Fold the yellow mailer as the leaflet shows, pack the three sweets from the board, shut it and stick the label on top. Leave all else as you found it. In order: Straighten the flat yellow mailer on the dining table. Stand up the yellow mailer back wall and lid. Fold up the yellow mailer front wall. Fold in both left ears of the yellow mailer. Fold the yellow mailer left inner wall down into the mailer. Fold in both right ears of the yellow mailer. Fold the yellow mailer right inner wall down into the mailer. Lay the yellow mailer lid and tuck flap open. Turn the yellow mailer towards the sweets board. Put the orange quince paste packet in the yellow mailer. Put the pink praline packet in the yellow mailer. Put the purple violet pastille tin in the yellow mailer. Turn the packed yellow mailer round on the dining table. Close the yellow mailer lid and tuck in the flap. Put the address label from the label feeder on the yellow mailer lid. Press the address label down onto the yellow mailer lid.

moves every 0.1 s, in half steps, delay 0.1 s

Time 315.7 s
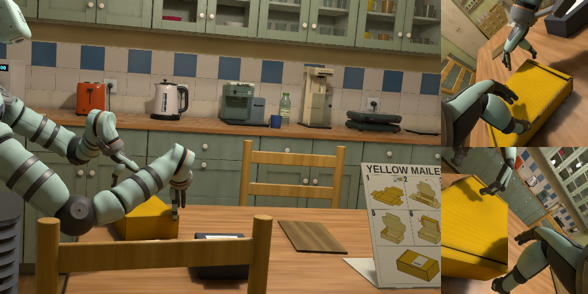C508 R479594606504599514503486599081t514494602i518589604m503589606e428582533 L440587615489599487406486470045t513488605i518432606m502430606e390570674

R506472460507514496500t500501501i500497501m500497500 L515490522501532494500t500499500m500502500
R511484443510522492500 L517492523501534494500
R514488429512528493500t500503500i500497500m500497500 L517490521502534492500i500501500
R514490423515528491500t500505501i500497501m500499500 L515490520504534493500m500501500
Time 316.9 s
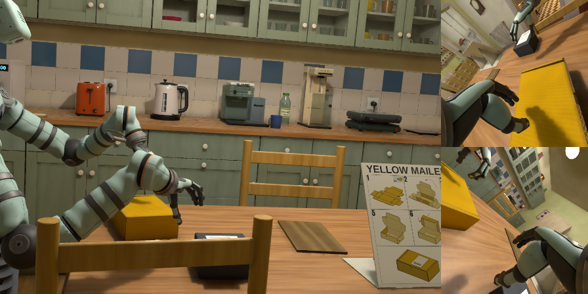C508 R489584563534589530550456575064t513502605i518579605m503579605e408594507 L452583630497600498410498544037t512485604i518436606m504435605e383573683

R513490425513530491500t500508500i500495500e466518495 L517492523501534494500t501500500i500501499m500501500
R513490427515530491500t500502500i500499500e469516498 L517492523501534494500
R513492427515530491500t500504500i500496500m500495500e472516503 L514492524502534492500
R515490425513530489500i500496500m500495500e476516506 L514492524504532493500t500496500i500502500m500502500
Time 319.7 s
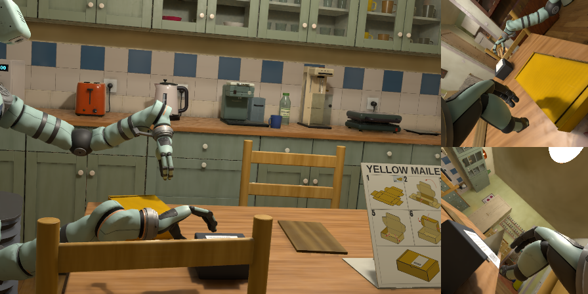C508 R500588524573562530557421523036t513516604i517564605m503565605e388605511 L464579644510600501464503593033t512484604i518438605m503438605e389564682

R512530503504502483500t500501500i500499500m500498500e504506524
R524512510502502490500t500504500i500497500e523498522
R533502517t500502500i500499500
R533496515t500501500
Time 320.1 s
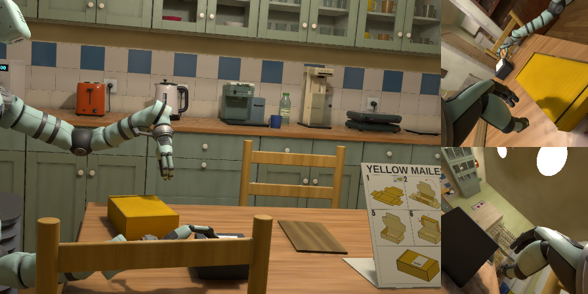C508 R504595525581550532546413518032t513517605i517562605m503562605e388607516 L464579645510600501464503593033t512484604i518438605m503438605e389564682

R528494511t500505499i500497500m500498500
R522494510t500502500i500498500
R516496508i500499500m500499500
R507496506t500506499i500497499m500497499
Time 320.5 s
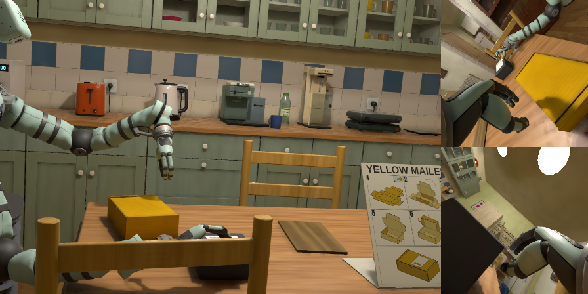C508 R511595528581550532546413518026t513521604i517559605m503560605e394605518 L464579645510600501464503593033t512484604i518438605m503438605e389564682

Rt500501500i501500500m500499500
Rt500505499i500497500m500498500
Rt500499501i500500501
Rt500499500i500501500m500501500
Rt500503500i500498500m500498500
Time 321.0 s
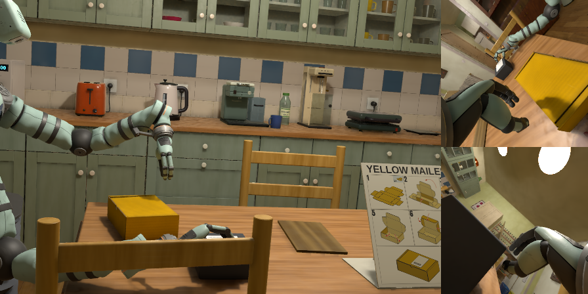C508 R512595529581550532546413518022t513523604i518558605m503559605e395605519 L464579645510600501464503593033t512484604i518438605m503438605e389564682

Rt500499500
Rt500502500i500498500m500499500
Rt500507498i500495499m500498499
Rt500501500i500497500m500496500
Rt500501500i500499500m500499500
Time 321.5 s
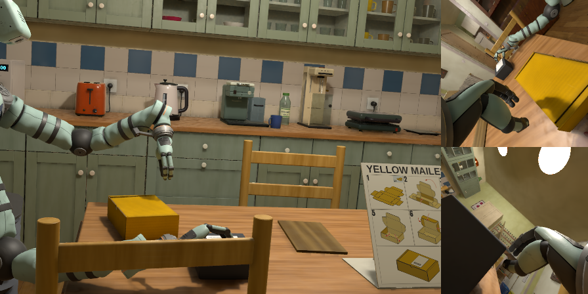C508 R512595529581550532546413518015t513528603i518554605m503556605e395605519 L464579645510600501464503593033t512484604i518438605m503438605e389564682

Rt500497501m500500501
Rt500499500i500499500m500501500
Rt500505499i500496499m500498499
Rt500502500i500497500m500495500
Rt500502500i500499500m500499500
Rt500498501i500501501m500500501
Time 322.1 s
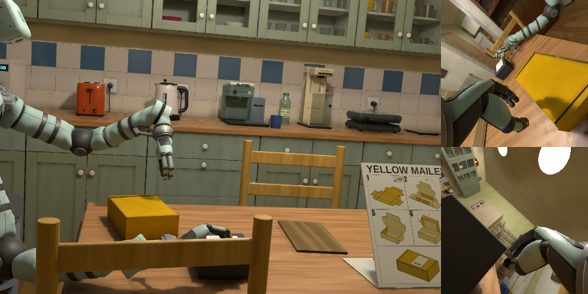C508 R512595529581550532546413518011t513529604i518551604m503553605e395605519 L464579645510600501464503593033t512484604i518438605m503438605e389564682

Rt500499500m500500501
Rt500505498i500497499m500497499
Rt500503500i500496500m500495500
Ri500498499m500499499
Rt500497501i500500501m500499500
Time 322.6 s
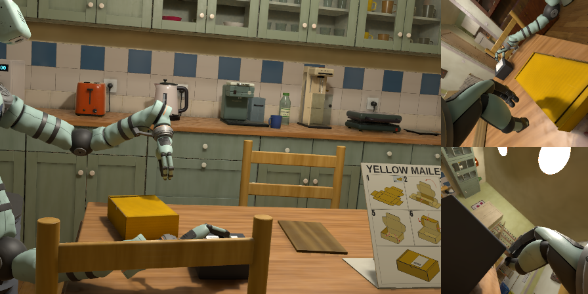C508 R512595529581550532546413518006t513531603i518549605m503550605e395605519 L464579645510600501464503593033t512484604i518438605m503438605e389564682

Rt500499500i500499500m500499500
Rt501505498i500496499m500497499
Rt500500501i500499500m500501500
Rt500504499i500497499m500499500
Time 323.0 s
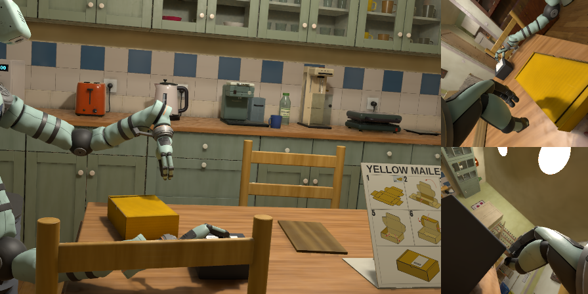C508 R512595529581550532546413518003t513532603i518548605m503548604e395605519 L464579645510600501464503593033t512484604i518438605m503438605e389564682

Rt500503499
Rt500505499i500496499
Rt500503499m500499499
Rt500504499i500496499m500499499
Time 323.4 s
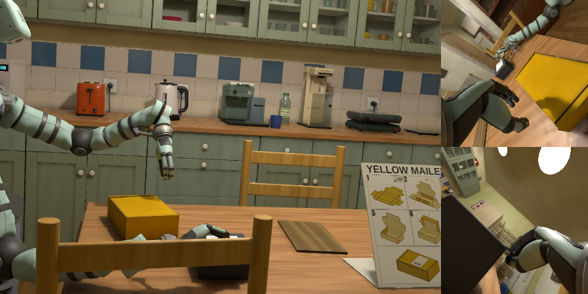C508 R512595529581550532546413518001t513534603i518547605m503548605e395605519 L464579645510600501464503593033t512484604i518438605m503438605e389564682

Rt500506498i499495498m500498499
R500494500t501507498i499494498
R500488500m500498500
R498480501t501509497i500493498
